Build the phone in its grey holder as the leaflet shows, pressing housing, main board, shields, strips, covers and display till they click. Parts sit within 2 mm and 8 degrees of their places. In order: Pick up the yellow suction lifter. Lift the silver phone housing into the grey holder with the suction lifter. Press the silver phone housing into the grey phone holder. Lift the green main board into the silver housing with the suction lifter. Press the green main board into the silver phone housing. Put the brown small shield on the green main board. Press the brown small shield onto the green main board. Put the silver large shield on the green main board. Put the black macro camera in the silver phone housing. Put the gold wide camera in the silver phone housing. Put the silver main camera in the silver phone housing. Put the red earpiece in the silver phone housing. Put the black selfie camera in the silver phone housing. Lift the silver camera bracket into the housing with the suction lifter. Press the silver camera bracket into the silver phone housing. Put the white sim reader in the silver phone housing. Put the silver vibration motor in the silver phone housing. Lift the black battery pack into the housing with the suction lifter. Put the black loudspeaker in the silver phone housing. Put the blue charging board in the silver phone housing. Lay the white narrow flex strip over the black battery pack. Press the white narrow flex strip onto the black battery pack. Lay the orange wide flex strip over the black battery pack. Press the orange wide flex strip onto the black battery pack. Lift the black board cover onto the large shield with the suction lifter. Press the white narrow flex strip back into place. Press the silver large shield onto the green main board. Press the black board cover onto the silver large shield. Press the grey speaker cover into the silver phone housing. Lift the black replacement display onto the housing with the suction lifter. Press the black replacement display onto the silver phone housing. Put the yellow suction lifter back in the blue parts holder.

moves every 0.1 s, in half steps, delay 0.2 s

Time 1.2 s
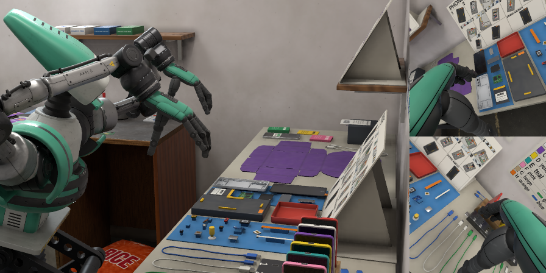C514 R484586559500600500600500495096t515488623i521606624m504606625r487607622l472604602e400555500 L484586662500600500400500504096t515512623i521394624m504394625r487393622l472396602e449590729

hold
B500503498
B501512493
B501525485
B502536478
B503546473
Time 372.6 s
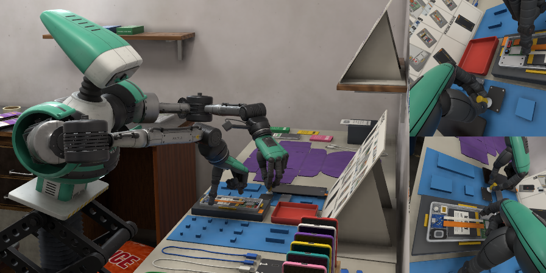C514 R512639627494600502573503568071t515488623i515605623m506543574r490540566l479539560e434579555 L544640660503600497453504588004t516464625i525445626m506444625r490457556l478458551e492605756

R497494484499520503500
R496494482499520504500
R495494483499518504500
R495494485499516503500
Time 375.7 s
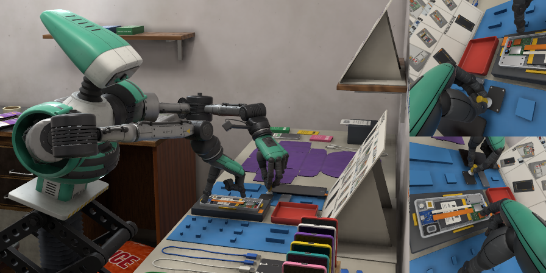C514 R510637620491600503589507546071t515488623i515605623m506543574r490540566l479539560e429576553 L544640660503600497453504588004t515464625i524444626m506444625r490457556l478458551e492605756

Lt500491497i498505498m500504498
Ll500500501
hold
Lr500500501l501501501
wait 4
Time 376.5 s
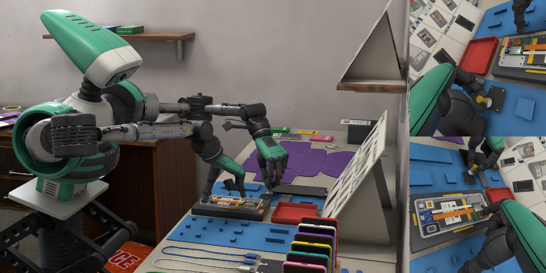C514 R510637620491600503589507546071t515488623i515605623m506543574r490540566l479539560e429576553 L544640660503600497453504588005t515464625i524444626m506444625r490457557l479459552e492605756

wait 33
R506506504
R512512511
R513514515 Lt499492498
R513514515
R512514513
R512512511
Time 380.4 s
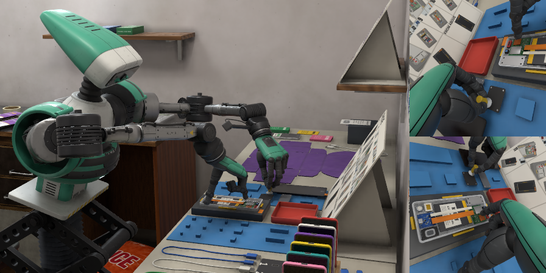C514 R512639622490600503589507546071t515488623i515605623m506543574r490540566l479539560e432576554 L544640660503600497453504588005t515464625i524444626m506444625r490457557l479459552e492605756

R509508508e508494506
hold
hold
hold
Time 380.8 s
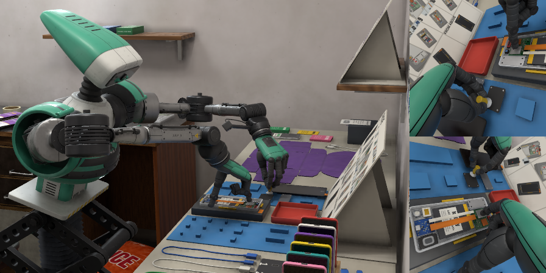C514 R515642625490599503589507546071t515488623i515605623m506543574r490540566l479539560e436576557 L544640660503600497453504588005t515464625i524444626m506444625r490457557l479459552e492605756

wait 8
R500502500 Lt500491497i499504499m500505497
R499506498
R497508499
R498508501
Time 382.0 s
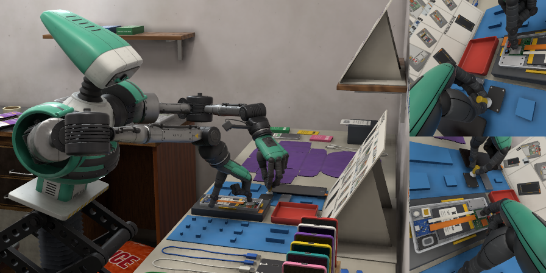C514 R515642625491600503589507546071t515488623i515605623m506543574r490540566l479539560e435576557 L544640660503600497453504588005t515464625i524444626m506444625r490457557l479459552e492605756

R498506501
R498506501
R500508500
R500510500
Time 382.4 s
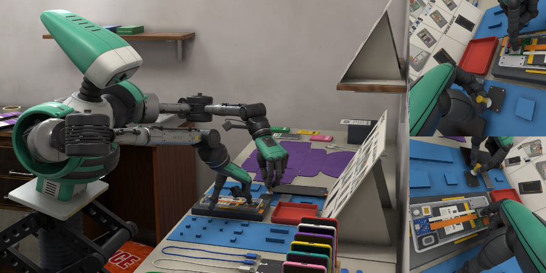C514 R515643625491600503589507546071t515488623i515606623m506543574r490540566l479539560e436576556 L544640660503600497453504588005t515464625i524444626m506444625r490457557l479459552e492605756

R500512500i501500500
R498514501
hold
Ri501500500
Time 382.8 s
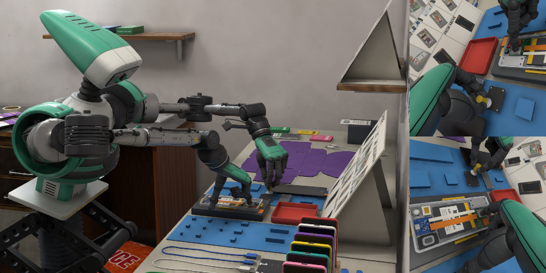C514 R515644625492600504589505546071t515488623i515605623m506543574r490540566l479539560e435577556 L544640660503600497453504588005t515464625i524444626m506444625r490457557l479459552e492605756

Ri501498501
R500512500i501496501
Ri501495502
Ri501494502
Ri501493502
Ri501492502
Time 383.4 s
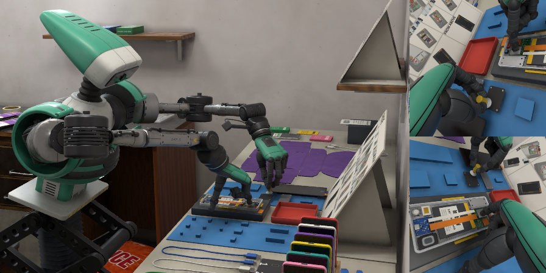C514 R515644625493600504589504546071t515488623i515604624m506543574r490540566l479539560e435577556 L544640660503600497453504588005t515464625i524444626m506444625r490457557l479459552e492605756

Ri501491502
Ri501490503
R496514499i501489503
Ri501488503
Lt501492498i499505498m500505498
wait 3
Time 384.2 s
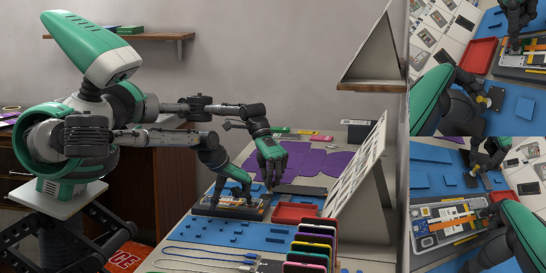C514 R515644625494600504589504546070t515488623i515602625m506543574r490540566l479539560e435577556 L544640660503600497453504588005t515464625i524444626m506444625r490457557l479459552e492605756

hold
Ri502489503
hold
hold
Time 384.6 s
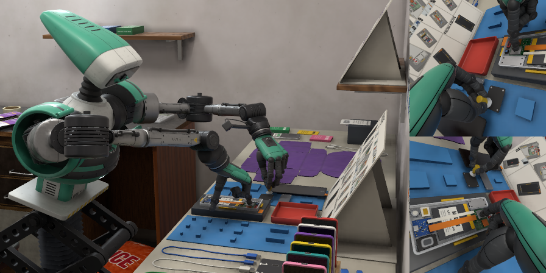C514 R515644625494600504589504546070t515488623i515602625m506543574r490540566l479539560e435577556 L544640660503600497453504588005t515464625i525444626m506444625r490457557l479459552e492605756

hold
hold
hold
hold
Ri501489502
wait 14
Lt501491497
hold
hold
hold
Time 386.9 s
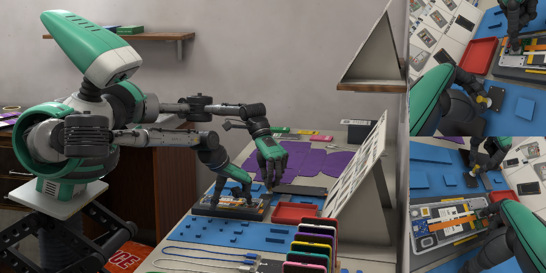C514 R515644625494600504589504546070t515488623i515602624m506543574r490540566l479539560e435577556 L544640660503600497453504588005t515464625i525444626m506444625r490457557l479459552e492605756

hold
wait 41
R493506498 L500480500
R493498498 L499466498
R492490496 L499492498
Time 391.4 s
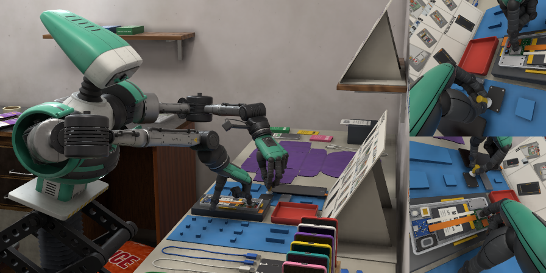C514 R515644625493600504589504546070t515488623i515602624m506543574r490540566l479539560e435577556 L544640660503600497453504588005t515464625i525444626m506444625r490457557l479459552e492605756

R491484492 L497526499
R484478482i499502500 L498526501
R475474474i499511498
R478468476i499513497 L500500500
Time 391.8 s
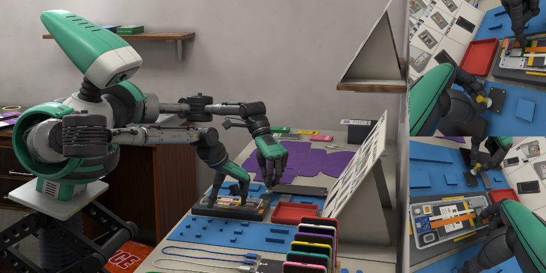C514 R513641623491600503589507546064t515488623i516592627m506543574r490540566l479539560e434577556 L544640660503600497453504588005t515464625i525444626m506444625r490457557l479459552e492605756

R481462481e474486491 Le499494503
R472472471
R459486458
R459498458
